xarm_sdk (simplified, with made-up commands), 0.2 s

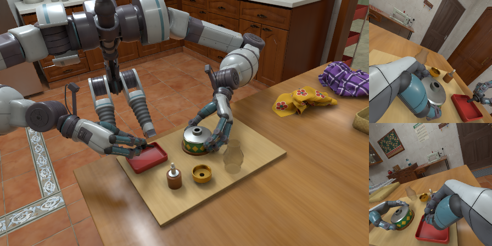R 658 -48 910, -8 82 -57, 99 13 4, 0, tips 21 47 153, 34 67 155, 8 68 154. L 658 150 866, 17 -87 -47, -98 -19 -1, 84, tips 22 -7 153, 30 -111 155, 6 -111 155. Base. Camera 1278 -120 1388, -77 28 -57, 38 92 -7
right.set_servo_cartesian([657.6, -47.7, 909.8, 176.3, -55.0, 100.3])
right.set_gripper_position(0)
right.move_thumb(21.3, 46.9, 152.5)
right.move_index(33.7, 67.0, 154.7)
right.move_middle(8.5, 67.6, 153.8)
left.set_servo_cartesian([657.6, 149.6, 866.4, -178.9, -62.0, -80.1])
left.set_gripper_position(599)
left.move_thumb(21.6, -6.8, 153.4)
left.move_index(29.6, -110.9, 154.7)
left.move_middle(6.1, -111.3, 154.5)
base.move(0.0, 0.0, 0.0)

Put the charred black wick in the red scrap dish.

right.set_servo_cartesian([657.6, -47.7, 886.8, 176.4, -55.1, 100.2])
right.set_gripper_position(4)
right.move_thumb(21.6, 52.2, 150.8)
right.move_index(32.9, 63.8, 153.7)
right.move_middle(8.4, 65.6, 152.9)
left.set_servo_cartesian([657.5, 149.3, 865.3, -178.8, -62.0, -80.3])
left.set_gripper_position(493)
left.move_thumb(19.1, -23.9, 153.1)
left.move_index(29.2, -99.9, 154.9)
left.move_middle(5.9, -104.0, 153.5)
base.move(0.0, -0.1, 0.0)
